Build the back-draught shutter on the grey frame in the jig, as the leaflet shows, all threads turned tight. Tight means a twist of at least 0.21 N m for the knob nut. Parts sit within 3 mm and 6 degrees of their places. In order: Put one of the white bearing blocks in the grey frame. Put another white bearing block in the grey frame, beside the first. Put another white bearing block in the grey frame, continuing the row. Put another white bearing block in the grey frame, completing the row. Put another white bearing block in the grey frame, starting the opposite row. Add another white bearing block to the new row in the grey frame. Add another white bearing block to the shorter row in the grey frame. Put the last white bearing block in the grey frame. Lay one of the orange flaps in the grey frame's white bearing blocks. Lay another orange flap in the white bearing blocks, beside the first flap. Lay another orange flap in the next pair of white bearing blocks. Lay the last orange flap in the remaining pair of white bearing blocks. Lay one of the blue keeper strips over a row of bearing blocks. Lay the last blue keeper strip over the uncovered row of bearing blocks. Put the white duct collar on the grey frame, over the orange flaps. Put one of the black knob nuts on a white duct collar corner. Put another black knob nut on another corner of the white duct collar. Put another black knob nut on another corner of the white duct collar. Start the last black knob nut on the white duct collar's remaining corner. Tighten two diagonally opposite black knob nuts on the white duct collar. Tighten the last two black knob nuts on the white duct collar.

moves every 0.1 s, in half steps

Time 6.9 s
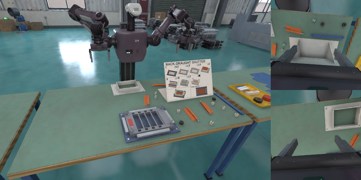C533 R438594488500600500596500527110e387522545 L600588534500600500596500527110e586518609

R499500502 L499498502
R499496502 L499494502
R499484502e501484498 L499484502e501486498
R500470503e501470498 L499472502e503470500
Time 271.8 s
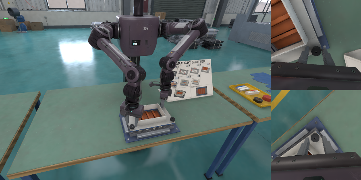C533 R498641380500600500404500526038e453541433 L547646431500600501510499599038e591531471

R503520503500464500500 L500498503500392500500
R500522503498466499500 L502498501500390500500
R499518504498474499500 L500498503498392499500
R499512504500476500500 L499500504500392497500
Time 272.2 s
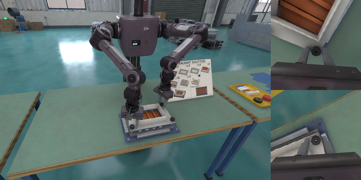C533 R499645380500600500400500503038e455543433 L547646431500600500434500575038e596538473

R499504504500452500500e513508500 L500500503500392500500
R499500502500422500500e513508500 L500500503500392500500
R500498503500402500500e511510499 L500498503500390500500e504526498
R499498504500394500500e508512499 L499498502500390500500
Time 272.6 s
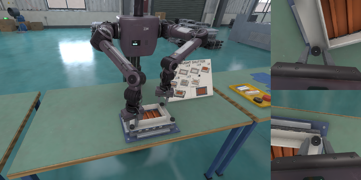C533 R499646380500600500417500445038e456543433 L547646431499600501400499501038e598545474

R497498503498398499500e504506498 L500500503500392500500
R497498503498410499500 L500500503501392498500
R500496503500446500500 L500498503500392497500
L500498503500390497500e497516500
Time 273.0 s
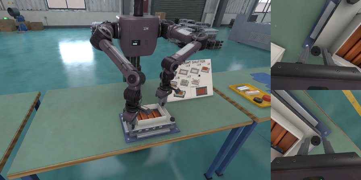C533 R499646380500600500457500410038e456542433 L547646431500600501432500427038e600550475

R499498504500498500500e507512501 L500498503500390500500e497504497
L499498502500392500500e495496496
L499500502500392500500e495500496
L499498502498392499500e494496495
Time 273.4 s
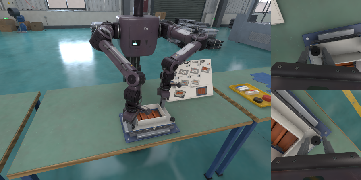C533 R498646380500600500457500410038e455543433 L547646431499600500509500400038e600550475

R500498503 L500498503501392498500e494504498
L500498503500390500500e496512499
L500500503500390500500e495500496
L500500503500392500500e497502497
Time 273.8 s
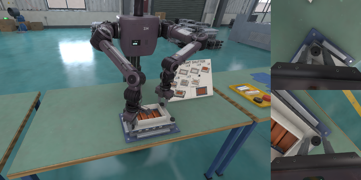C533 R499646380500600500457500410038e456543433 L547647431500600501580501440038e600551475

L499496502500392500500e495500496
L500498503501394498500
L499500504501410498500
L500500503500430500500e499516502
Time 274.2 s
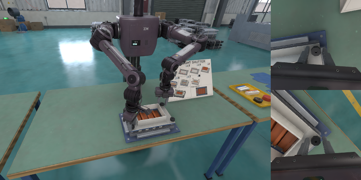C533 R499646380500600500456500410038e455543433 L547646431500600501600500508038e600553476

L500498503498462499500
L500498503498488499500
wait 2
R499498504500500500462 L499498502500500500462
hold
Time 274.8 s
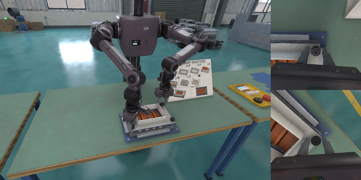C533 R499646380500600500457500410038e455543433 L547646431500600501598500519038e600553476

hold
hold
hold
hold
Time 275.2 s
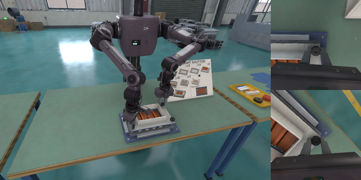C533 R498646380500600500457500410026e455543433 L547646431500600501598500519026e600553476

R500498503500502500500 L500500503499506502500
R500498503500514500500 L500500503499528502500
R500500503500528500500 L500500503500554500500
R500500503500548500500 L500500503502580501500e492482493
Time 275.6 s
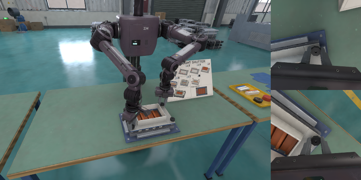C533 R499646380500600500443500418026e455544433 L547646431500600500599500490026e600552476

R500500503500566500500 L500500503502600501500
R500500503500586500500 L500500503500608500500
R500500503500602500500 L500500503502610501500e488472490
R499500502500608500500 L500500503502610501500
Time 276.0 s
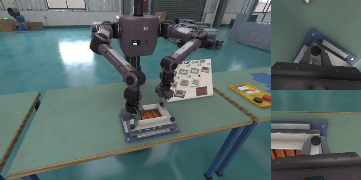C533 R499646380500600500404500473026e454548433 L547646431500600500560500420026e599546474

R499500502500610500500 L500500503502608501500
R497500503500610500500 L500500503502608501500
R497500503500608500500e511514499 L500500503502608501500e484470494
R497500503502608501500 L502500501502610501500
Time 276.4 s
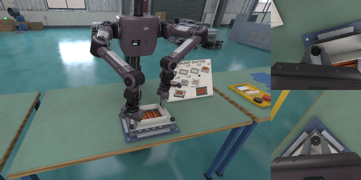C533 R499646380500600500415500553026e453552433 L547646431500600500482500402026e597540473

R497500503500610500500e513506498 L502500501502610501500
R497500503500610500500e513500498 L502500501502608501500
R497500503502608501500 L502498501500608500500
R497500503500610500500e513504498 L502498501500610500500
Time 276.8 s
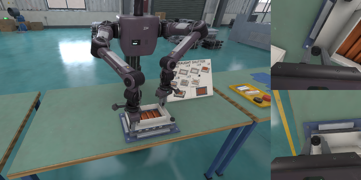C533 R499646380500600500482500598026e453553433 L547646431500600500415500448026e593534472

R497500503500610500500e511498499 L502498501500610500500e483486496
R497500503500608500500 L500498500500608500500e490494497
R497500503500610500500e510504501 L500498500500608500500e494500498
R499500504500610500500e513498500 L500500500500608500500e498506499
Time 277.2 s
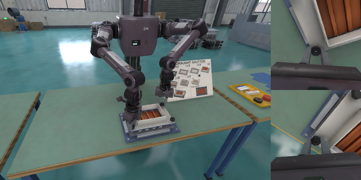C533 R499646379500600500561500579026e453553433 L547646431500600500404500528026e591531472

R499500504500608500500 L502500501502610501500e498502499
R499500504501608498500e510506501 L502500501502610501500e494500498
R499500504501608498500 L500500500500610500500e497506497
R499500504500594500500 L499500502500608500500e497504497
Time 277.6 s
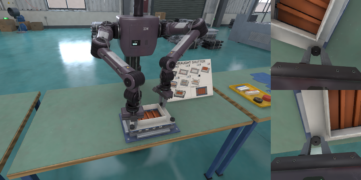C533 R499646379500600500599500510026e453553433 L547646431500600500456500590026e591531471

R499500504500574500500 L499500502502608501500e497504497
R499500504500542500500 L499500502502610501500e497506497
L499500502502606501500
L499500502502590501500
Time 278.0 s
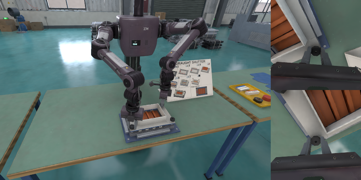C533 R499646379500600500599500484026e453555433 L547647431500600500534500594026e590530471

L499498502502570501500
R499500504500500500500 L499498502500538500500
L500498503500512500500
hold
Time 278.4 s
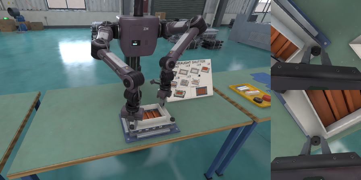C533 R499646379500600500599500483026e453555433 L547647431500600500556500583026e588527471

hold
R499500504500498500512 L499498502500500500512
hold
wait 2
L502500501
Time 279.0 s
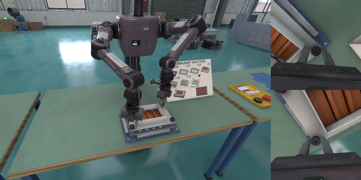C533 R498646380500600500599500484038e453555433 L547646431500600500556500583038e588527471

hold
R499496504500486500500 L500498503500486500500
R499496504500460500500 L500498503500458500500
R500498503500432500500e514476502 L500500503500430500500
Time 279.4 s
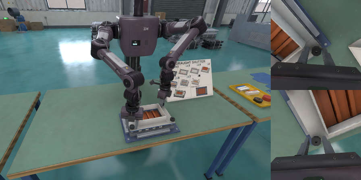C533 R498646380500600500600500498038e453555433 L547646431500600500543500590038e589529471

R502498504500408500500 L502500504500408500500
R500496503500394500500 L502500504500396500500
R500498503500392500500 L500498503500392500500
R499498504500392500500 L500498503500392500500
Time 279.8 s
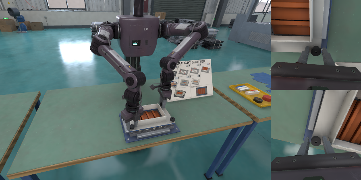C533 R499646379500600500574500567038e454549433 L547647431499600501470499595038e594535472

R499498504500390500500 L500500503501390498500
R500498503498392499500 L500500503501390498500
R500498503500392500500 L499498502498392499500
R497498503500392500500 L499498502498392499500
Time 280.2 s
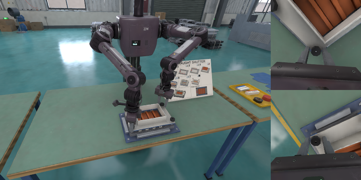C533 R499646380500600500500500600038e455545433 L547646431500600501409500541038e597543474

R499498504500390500500e513498500 L500500503500392500500
R499498504500390500500 L500500503500392500500
R497500503500392500500e511504502 L499500502501390498500
R500498503500392500500e510510501 L500500503501390498500
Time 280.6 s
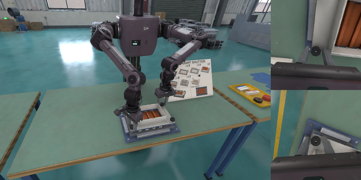C533 R499646380500600500426500567038e456543433 L547647431499600501408500460038e599549475

R499498504500392500500e506510500 L500498503498392499500e500518503
R500496503498392499500e504508501 L500498503498392499500e497500497
R497498503498392499500e506506500 L499496502500392500500e495502496
R497500503500390500500e510508501 L499500504501392498500e493500496
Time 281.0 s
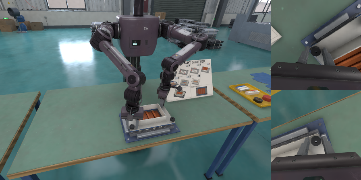C533 R499646380500600500400500490038e455543433 L547647431500600500468500405038e600551476

R499498502500390500500e514504499 L500500503501390498500e494498495
R500498503500392500500e511506502 L499498502500390500500e495496496
R499498504500392500500e508510499 L500498503498392499500
R499498504500390500500e511506499 L500498503498392499500e497498497
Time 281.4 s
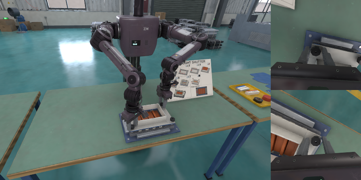C533 R498646380500600500440500420038e455544433 L547647431500600500548500412038e600551475

R499498504500390500500e513500500 L500498503500390500500
R500498503500392500500e511506502 L499498502500392500500e493502496
R500498503500392500500 L500500503500392500500e495502496
R499498504500400500500 L499498502500400500500
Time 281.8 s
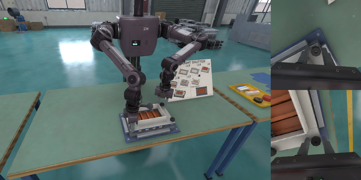C533 R499646380500600500519500402038e456543433 L547647431500600500597500477038e600551475

R499498504500418500500 L500498503500418500500
R499498502500448500500 L500498503500446500500
R497498503500478500500 L500500503500476500500
hold
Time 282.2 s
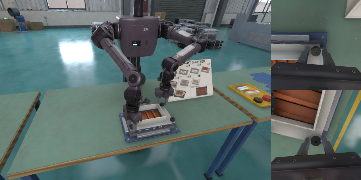C533 R499646380500600500558500419038e457540433 L547647431500600500598500519038e600554476

hold
hold
L500498503
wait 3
R500498503500500500462 L499498502500500500462
hold
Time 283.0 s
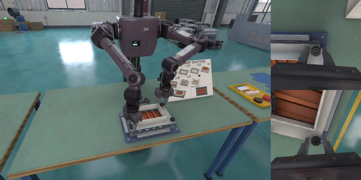C533 R499646380500600500558500419038e457540433 L547647431500600500598500519038e600554476

L500498503
hold
hold
hold
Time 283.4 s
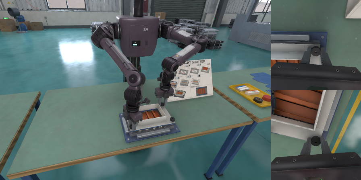C533 R499646380500600500558500419026e457540433 L547647431500600500598500519026e601554476

R499498504500514500500 L500498503500516500500
R499498504500540500500 L500498503500542500500
R499498504500568500500 L500498503500568500500e491482492
R499498504500592500500e498536496 L499498502500592500500
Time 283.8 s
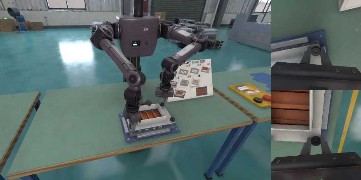C533 R499646380500600500532500405026e456542433 L547647431500600501599500489026e600552476

R499498504500606500500 L499498502500604500500
R499498504500610500500 L499498502500608500500
R499498504500608500500 L499498502500610500500e487472491
R499498504500608500500 L499498502502610501500
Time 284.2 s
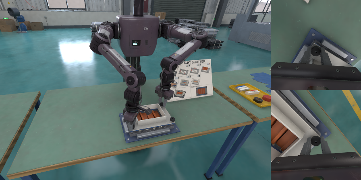C533 R499646380500600500453500412026e454548433 L547647431500600500561500420026e598546474

R499498504500608500500 L497498503502610501500
R499500504500608500500 L497498503502608501500e488476492
R499500504500610500500e510518501 L497498503502608501500
R499500504500610500500 L497498503502610501500
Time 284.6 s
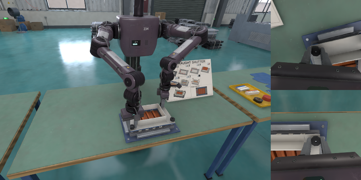C533 R499646380500600500403500476026e453552433 L547647431500600500482500402026e596540473

R499500504500608500500e511504502 L497498503502610501500e481470494
R499500504500608500500 L497498503502608501500
R499500504500610500500e514502499 L499498504502610501500
R499500504500610500500e517498499 L499498504502610501500
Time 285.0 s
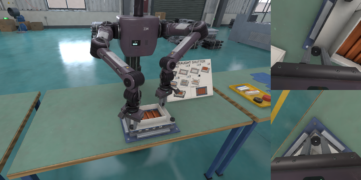C533 R499646380500600500412501547026e452553433 L547647431500600500421500439026e593533472

R499500504500608500500 L499498504502608501500e485486495
R499500504500608500500e514506502 L499498504502608501500e497504500
R499500504500608500500e516498500 L499498504502610501500e496506499
R499500504500610500500e516502500 L500498503503610500500e494506498
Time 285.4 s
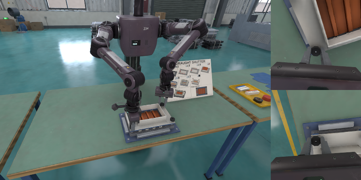C533 R499646380500600500485500599026e453553433 L547647431500600500404500528026e591531472

R499500504500610500500e514506502 L500498503503608500500e498508499
R499500504500610500500e514504502 L500498503502608501500e494502498
R499500504500610500500e513504500 L500498503502610501500e497500497
R499500504500608500500e513504500 L500498503502610501500e497506497
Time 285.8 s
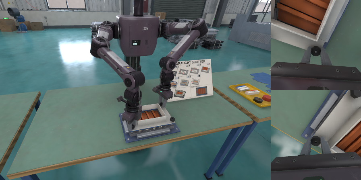C533 R499646380500600500564500577026e453553433 L547647431500600500456500590026e591531471

R499500504500608500500e513504500 L500498503502608501500e497502497
R499500504500610500500e511504502 L500498503502608501500e497504497
R499500504500600500500 L500498503502598501500
R499500504500580500500e513510500 L500498503500582500500
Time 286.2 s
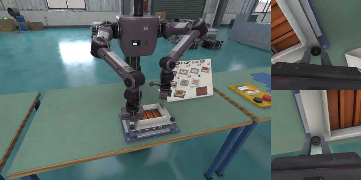C533 R499646380500600500600500508026e453553433 L547647431500600500534500594026e591530471

R499500504500554500500 L500498503500554500500
R499500504500524500500 L500498503500524500500
hold
hold
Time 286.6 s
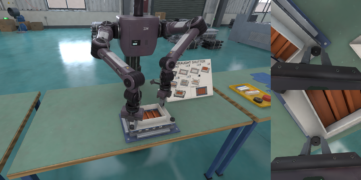C533 R499646380500600500599500483026e453554433 L547647431500600500556500583026e589528471

R499500504500498500512 L500498503500498500512
hold
hold
hold
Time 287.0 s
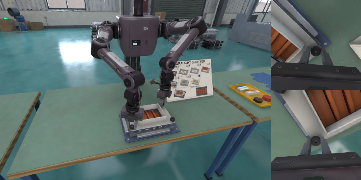C533 R499646380500600500599500484030e453554433 L547647432500600500556500583038e589528471

hold
hold
R500496503500496500500 L500498500500496500500
R499496504500474500500 L499498502500474500500
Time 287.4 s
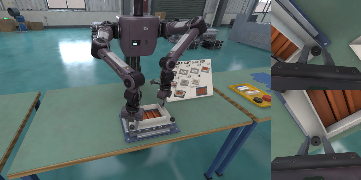C533 R499647380500600500599500488038e453554433 L547647431500600500552500585038e589528471

R499498504500444500500 L500500503500446500500
R500498503498418499500 L500500503500418500500
R500496503498400499500 L500498503500400500500
R499498504500394500500e516476500 L500498503500394500500
